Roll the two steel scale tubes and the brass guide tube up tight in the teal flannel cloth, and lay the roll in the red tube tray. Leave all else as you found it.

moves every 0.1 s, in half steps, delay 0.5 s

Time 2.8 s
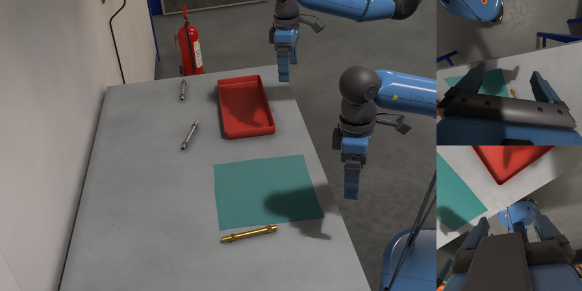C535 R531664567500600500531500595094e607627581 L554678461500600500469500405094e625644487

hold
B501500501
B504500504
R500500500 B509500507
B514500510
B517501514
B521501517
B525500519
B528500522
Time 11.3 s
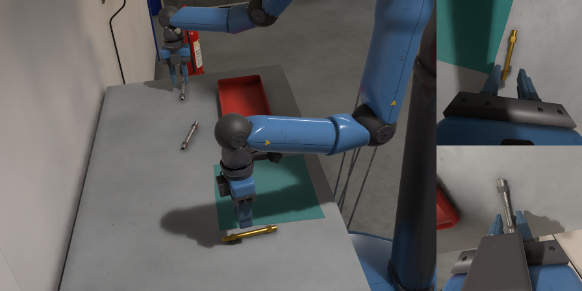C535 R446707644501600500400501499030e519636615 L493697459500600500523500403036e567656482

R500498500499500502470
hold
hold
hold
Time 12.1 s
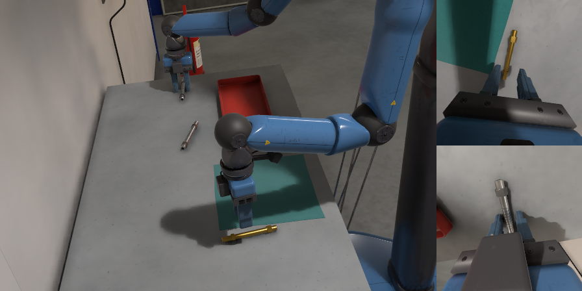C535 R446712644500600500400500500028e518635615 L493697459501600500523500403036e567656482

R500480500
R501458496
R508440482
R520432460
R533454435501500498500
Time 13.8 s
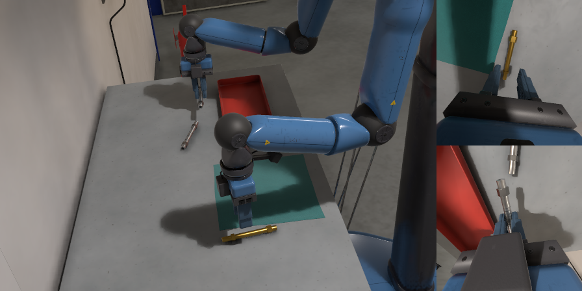C535 R466698603500600500400500499014e544652596 L493697459501600500523500403036e567656482

R546502408
R544502407
R544502407499498497500
R544502407
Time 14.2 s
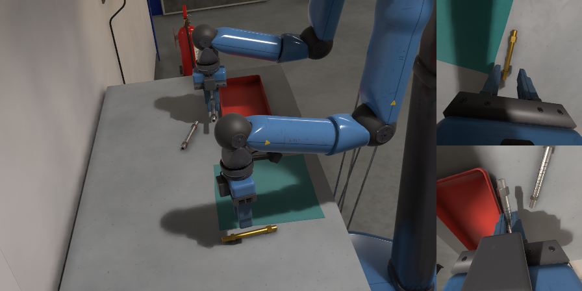C535 R476698582499600501400499498014e554655591 L493697459501600500523500403036e567656482

R544502407
R544500407
R544500407498498499500
R544502407
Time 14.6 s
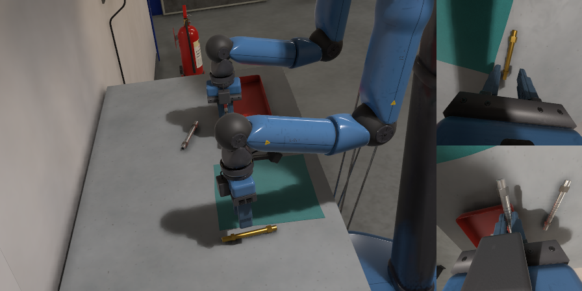C535 R488699559500600501400500497014e560656588 L493697459501600500523500403036e567656482

R544502407
R544500407
R544500407498498499500
R543502411
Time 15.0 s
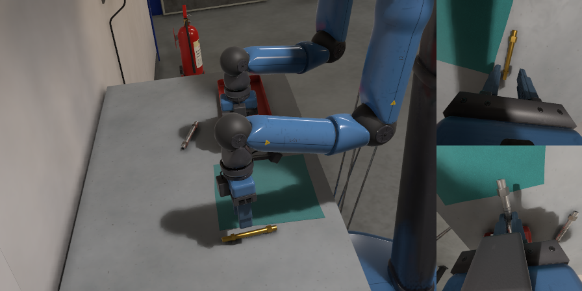C535 R497699541500600501400500496014e561656586 L493697459501600500523500403036e567656482

R539500416
R531498434
R521500456
R510500478
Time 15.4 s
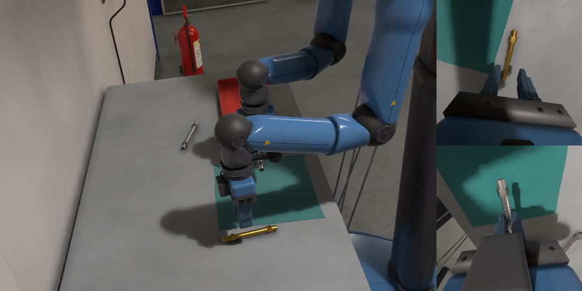C535 R508700518500600501400500495014e559654577 L493697459501600500523500403036e567656482

hold
hold
hold
R499516502
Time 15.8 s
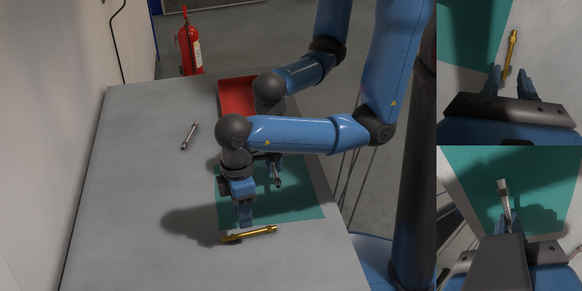C535 R515700504500600500400500495014e558653570 L493697459501600500523500403036e567656482

R499532502500498500500
R499536502
R499534502
R499530502
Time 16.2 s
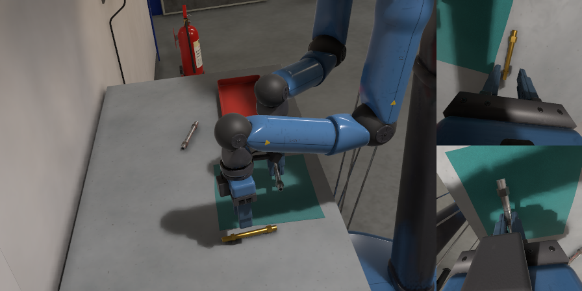C535 R515700503500600500400500495014e558652569 L493697459501600500523500403036e567656482

R499524502499500502514
R499512502499500502512
R502502501500500500500
hold
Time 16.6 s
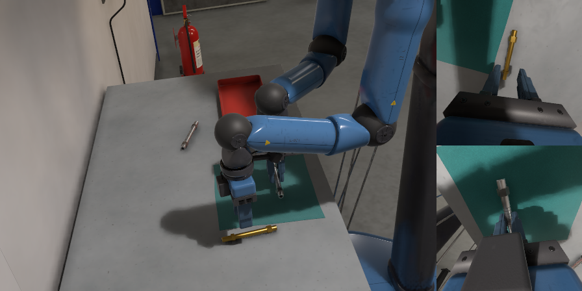C535 R515708503501600500400501494014e558653570 L493697459501600500523500403036e567656482

hold
R500500500
hold
hold
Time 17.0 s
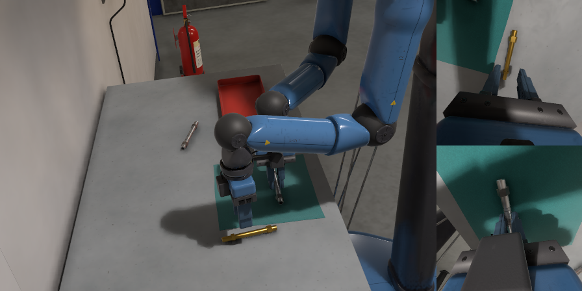C535 R515711503500600500400500494014e558653571 L493697459501600500523500403036e567656482

R500480500
R499458502
R487444514500502500500
R471442530500504500505
R453462552500508500500
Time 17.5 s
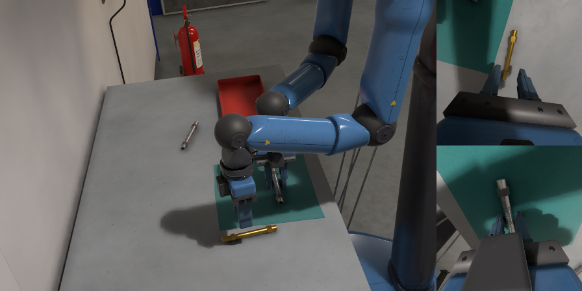C535 R515711503500600500400500494026e558653571 L493697459501600500523500403036e567656482

R437486567500510500503
R430498575502510501500
R430498576502510501500
R430498576500510500500
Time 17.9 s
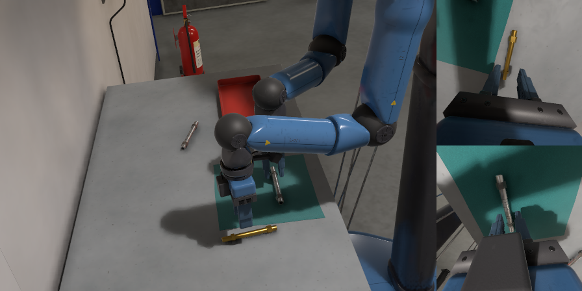C535 R513702506500600500400500495026e558653571 L493697459500600500523500403036e567656482

R430498576500510500500
R430498576502510501503
R429498573502512501504
R428498575502512501500
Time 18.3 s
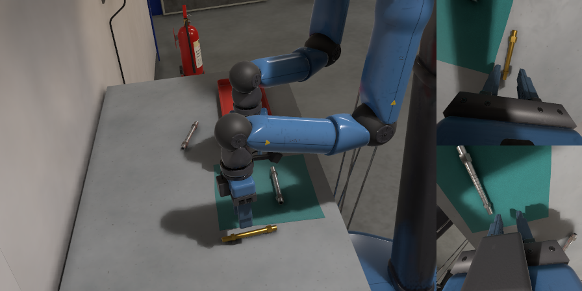C535 R497698523500600500400500503031e555653576 L493697459501600500523500403036e567656482

R430498575501510503506
R430498575501510503500
R431498574500510500500
R434498570500510500500
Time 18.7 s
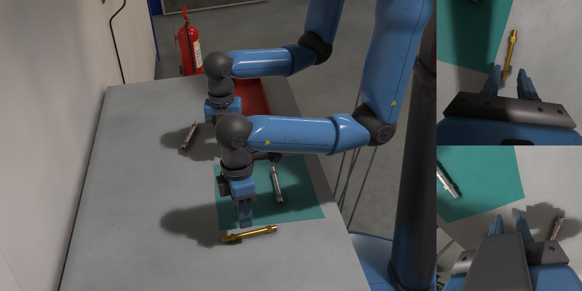C535 R483698537501600500401501510029e551653579 L493697459500600500523500403036e567656482

R438498565502510501500
R451498551502508501500
R467498535501506503504
R485498518
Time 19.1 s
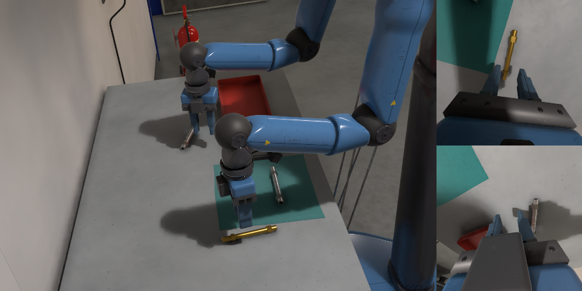C535 R467698554500600500402500519035e543651581 L493697459500600500523500403036e567656482

hold
R503498499500500500500
R501500498500500500504
R500500500500500500497
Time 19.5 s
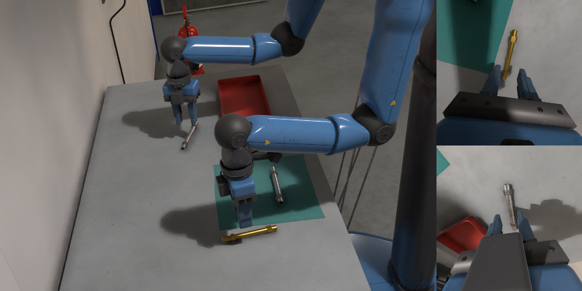C535 R455697567501600500403501525035e533647584 L493697459501600500523500403036e567656482

R500500500
hold
hold
hold
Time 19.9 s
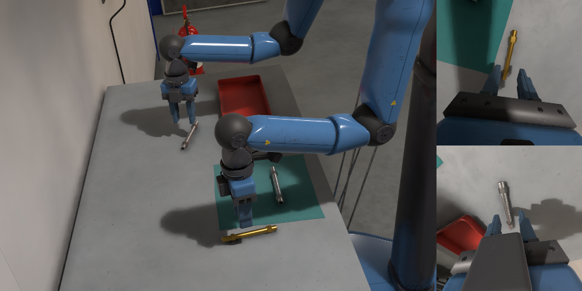C535 R454697569500600500403500526039e532647585 L493697459500600500523500403036e567656482

R503516503500500500497
R506534508500498500494
R508546509
R506548508
R504544506
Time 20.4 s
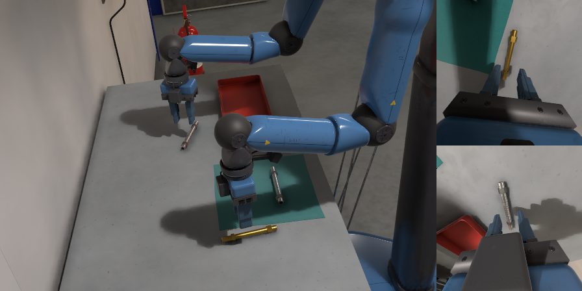C535 R454697569500600500403500526036e532647585 L493697459501600500523500403036e567656482

R502534501
R500518500
hold
R500500500
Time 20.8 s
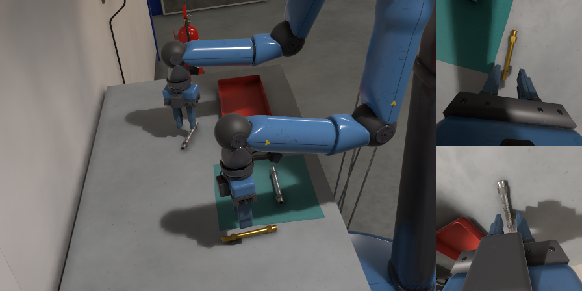C535 R455705570500600500403500525030e533647585 L493697459501600500523500403036e567656482

R500500500500500500470
hold
hold
hold
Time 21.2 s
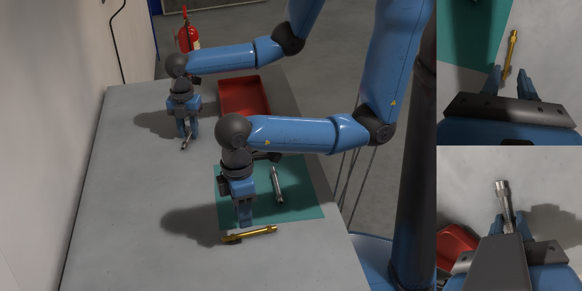C535 R455712571500600500403500525030e533647586 L493697459501600500523500403036e567656482

hold
hold
hold
hold
R501478498
